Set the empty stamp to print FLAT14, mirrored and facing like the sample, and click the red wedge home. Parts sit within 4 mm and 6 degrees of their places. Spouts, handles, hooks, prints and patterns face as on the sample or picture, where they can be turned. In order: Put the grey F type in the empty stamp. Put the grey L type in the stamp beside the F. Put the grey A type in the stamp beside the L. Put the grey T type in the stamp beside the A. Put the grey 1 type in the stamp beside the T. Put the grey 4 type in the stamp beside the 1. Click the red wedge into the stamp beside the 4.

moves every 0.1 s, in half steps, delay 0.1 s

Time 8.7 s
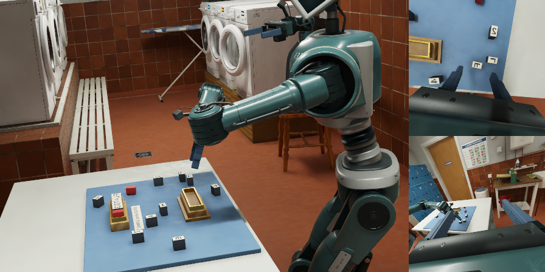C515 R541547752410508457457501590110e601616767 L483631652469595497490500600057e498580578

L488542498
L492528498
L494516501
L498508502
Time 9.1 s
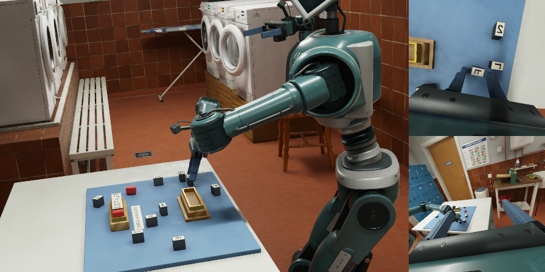C515 R541547752410508457457501590110e601616767 L480640651469595496490500599046e500585578

L498504500
L500502500
hold
hold
L500500500
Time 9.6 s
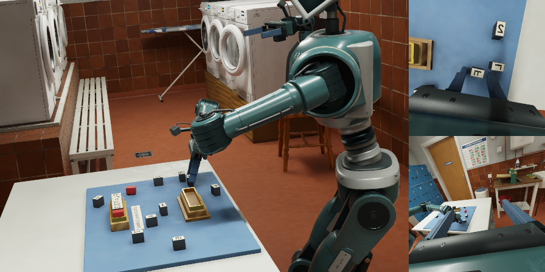C515 R541547752410508457457501590110e601616767 L480641651469595496490500599046e500585578

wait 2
L500498500
L502496500500502500460
L502496500500502500460
L500500500500500500460
hold
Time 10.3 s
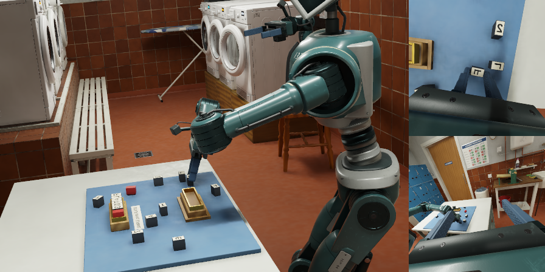C515 R541547752410508457457501590110e601616767 L480640652469595497491500600028e500585578

hold
hold
L500498500
L500490500
L500476500
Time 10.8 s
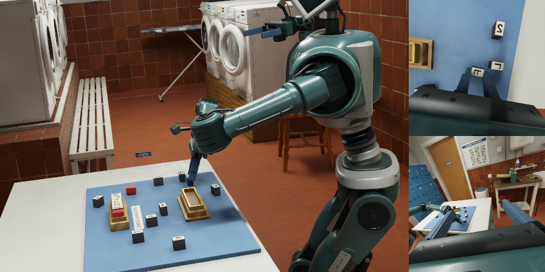C515 R541547752410508457457501590110e601616767 L480640652469595497490500600027e500585578

L500458498500506500500
L499446494500514500500
L500450490500524500500
L501462488500534500500
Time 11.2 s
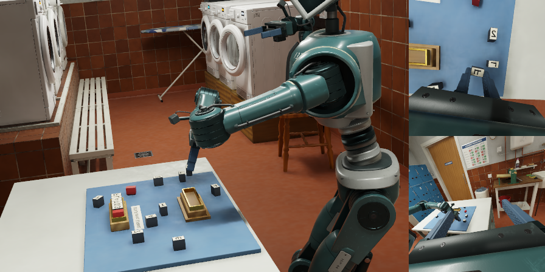C515 R541547752410508457457501590110e601616767 L480631651469595499497500600027e499581577

L500472482500538500500
L500476480500538500500
L499480475500536500500
L499482473500536500500
